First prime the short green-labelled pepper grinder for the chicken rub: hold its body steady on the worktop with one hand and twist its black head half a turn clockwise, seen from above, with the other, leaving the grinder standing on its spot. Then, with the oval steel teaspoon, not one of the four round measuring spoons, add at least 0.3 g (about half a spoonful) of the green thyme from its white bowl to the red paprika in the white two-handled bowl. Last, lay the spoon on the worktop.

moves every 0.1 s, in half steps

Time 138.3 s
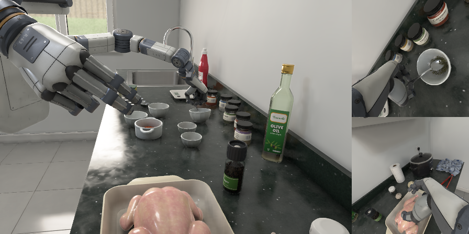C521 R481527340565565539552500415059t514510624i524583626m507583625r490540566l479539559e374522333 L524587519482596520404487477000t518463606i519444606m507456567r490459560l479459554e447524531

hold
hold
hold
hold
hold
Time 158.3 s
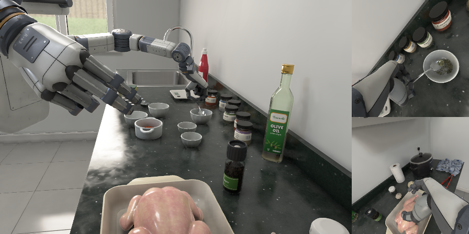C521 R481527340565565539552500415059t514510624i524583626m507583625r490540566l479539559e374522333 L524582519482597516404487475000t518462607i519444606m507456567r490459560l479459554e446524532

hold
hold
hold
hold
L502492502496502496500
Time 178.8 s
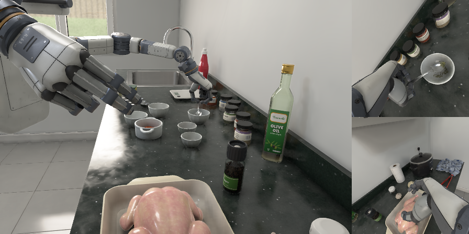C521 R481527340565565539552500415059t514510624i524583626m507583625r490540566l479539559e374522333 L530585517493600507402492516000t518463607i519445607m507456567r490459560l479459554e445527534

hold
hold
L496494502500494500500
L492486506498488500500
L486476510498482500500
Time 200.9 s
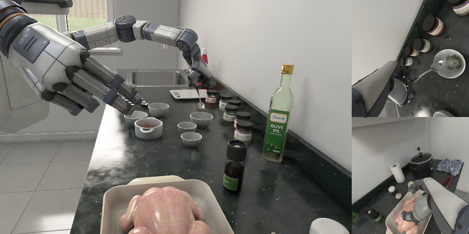C521 R481527340565565539552500415059t514510624i524583626m507583625r490540566l479539559e374522333 L524565507475586544405486472000t518463607i519444607m506456567r490458559l478459554e455512514

hold
hold
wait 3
L502500496506504502500
L506500490514508502500
L510504484524514504500
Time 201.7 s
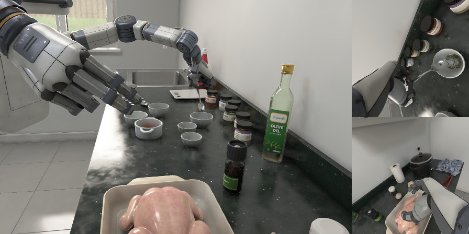C521 R481527340565565539552500415059t514510624i524583626m507583625r490540566l479539559e374522333 L525565505476582552404487475000t518462607i519444607m506456567r490458559l478459554e455512512

L514506482532520504500
L514512482538520506500
L510516484538514506500e518528458
L506522492532508504500
L502522500526504502500
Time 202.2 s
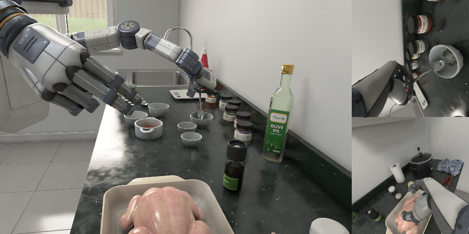C521 R481527340565565539552500415059t514510624i524583626m507583625r490540566l479539559e374522333 L527568503481560578402490484000t518462607i519444607m506456567r490458559l478459554e460517501

L500514510516502502500
L498508518
L498504524502500500500
L496500524
L496500526e496506526
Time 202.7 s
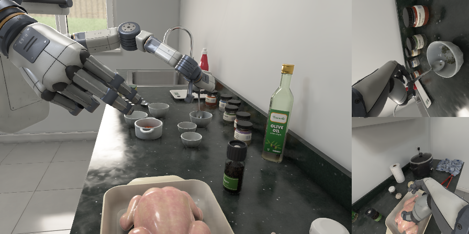C521 R481527340565565539552500415059t514510624i524583626m507583625r490540566l479539559e374522333 L527570508481555581402490484000t518462607i519444607m506456567r490458559l478459554e460518502

L498500528e494508528
L498502528e492504526
L498500526
L496498526
L496500526
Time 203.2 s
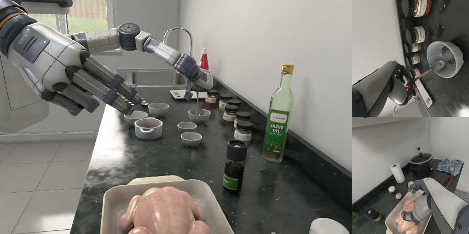C521 R481527340565565539552500415059t514510624i524583626m507583625r490540566l479539559e374522333 L526570516481555581402490484000t518462607i519444607m506456567r490458559l478459554e458519509

L498500526
L498500528
L498500526
L498500524
L498500518
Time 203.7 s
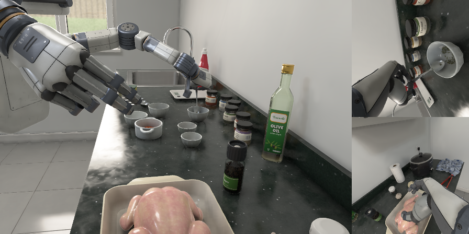C521 R481527340565565539552500415059t514510624i524583626m507583625r490540566l479539559e374522333 L526570523481555581402490484000t518462607i519444607m506456567r490458559l478459554e456519514

L498500512t500495497
hold
hold
hold
hold
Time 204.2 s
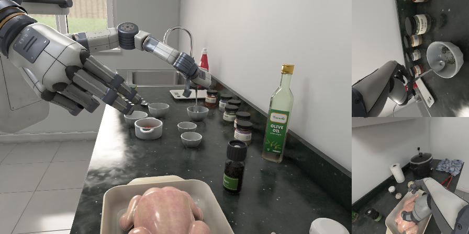C521 R481527340565565539552500415059t514510624i524583626m507583625r490540566l479539559e374522333 L526570524481555581402490484000t518462607i519444607m506456567r490458559l478459554e456519515

hold
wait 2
L490506498496488502500
L482510496490480504500
L482512500488486502500
L486512504486494498500
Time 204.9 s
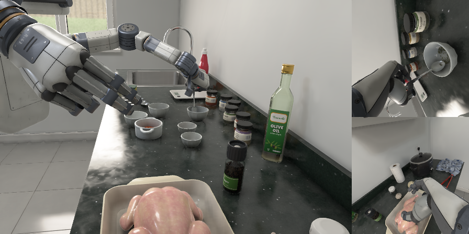C521 R481527340565565539552500415059t514510624i524583626m507583625r490540566l479539559e374522333 L522572523473560575404487475000t518462607i519444607m506456567r490458559l478459554e456519514

L488512506480498496500
L488514504476500496500
L490516504472500496500
L494516504470500496500
L498518502472500496500
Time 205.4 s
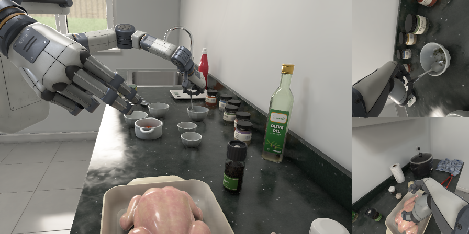C521 R481527340565565539552500415059t514510624i524583626m507583625r490540566l479539559e374522333 L520577524475578557403485479000t518462607i519444607m506456567r490458559l478459554e451519524

L500518500476500496500
L502518500478498496500
L506516498478498496500
L508514498482500496500
L508512498486500496500
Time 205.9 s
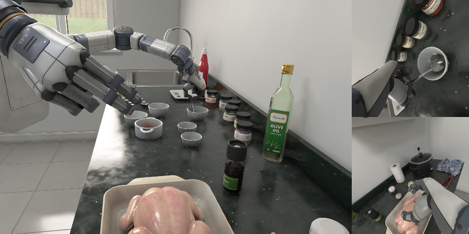C521 R481527340565565539552500415059t514510624i524583626m507583625r490540566l479539559e374522333 L521582523478588541403484481000t518462607i519444607m506456567r490458559l478459554e449522528

L508508498488500498500
L508506498490500498500
L506506500488500498500
L502506504484500498500
L502506506480500496500
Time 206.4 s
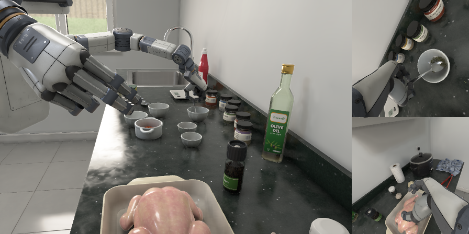C521 R481527340565565539552500415059t514510624i524583626m507583625r490540566l479539559e374522333 L523584522479593529403484483000t518462607i519444607m506456567r490458559l478459554e447523530

L502508506478500496500
L500506506476500496500
L500504506478500496500
L500494510486500496500
L500486514
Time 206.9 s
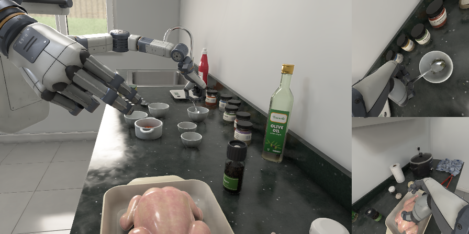C521 R481527340565565539552500415059t514510624i524583626m507583625r490540566l479539559e374522333 L523584524483598513402484486000t518462607i519444607m506456567r490458559l478459554e443525535

L500488510
hold
hold
hold
hold
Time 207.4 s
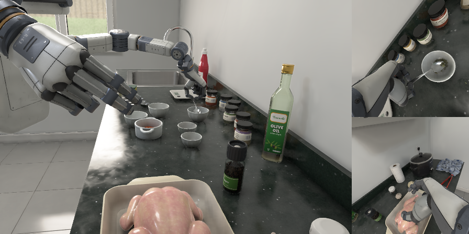C521 R481527340565565539552500415059t514510624i524583626m507583625r490540566l479539559e374522333 L523583525483598513402484486000t518462607i519444607m506456567r490458559l478459554e443525535

hold
L502488500514496504500
L504476498530494506500
L506474496536494508500
L506478496536492508500
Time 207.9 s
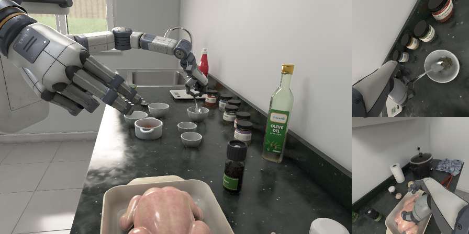C521 R481527340565565539552500415059t514510624i524583626m507583625r490540566l479539559e374522333 L524579525478593529403484480000t518462607i519444607m506456567r490458559l478459554e447522530

L506482494534492508500
L506486492534492508500
L506490492534492510500
L508494490534494510500
L508500492522496506500
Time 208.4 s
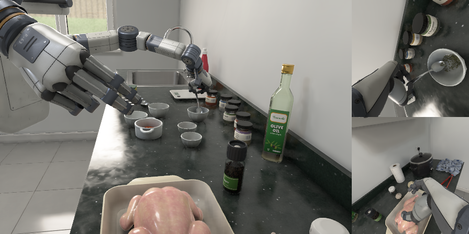C521 R481527340565565539552500415059t514510624i524583626m507583625r490540566l479539559e374522333 L525575524468576556407485467000t518462607i519444607m506456567r490458559l478459554e456521516

L506508494
L504514498492500496500
L502518498480500494500
L498520498476500492500
L496520498476500492500
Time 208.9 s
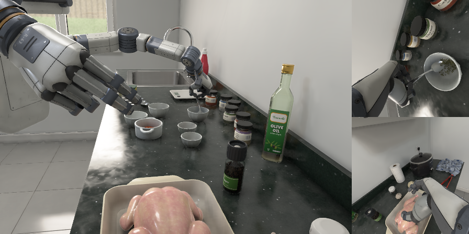C521 R481527340565565539552500415059t514510624i524583626m507583625r490540566l479539559e374522333 L526579523471584546406485468000t518462607i519444607m506456567r490458559l478459554e455522517

L492516494478500494500
L490514492482500496500
L492510494486500496500
L492508494488500496500
L494508498486500496500
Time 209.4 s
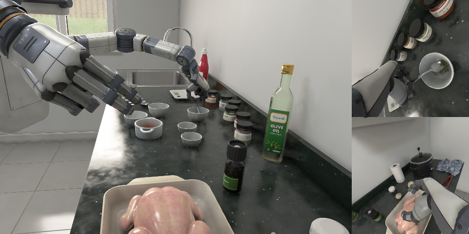C521 R481527340565565539552500415059t514510624i524583626m507583625r490540566l479539559e374522333 L524583521474590534406484470000t518462607i519444607m506456567r490458559l478459554e452523524

L496506502482500496500
L496506504480500494500
L496506504480500494500
L496506504478500494500
L496506506478500492500
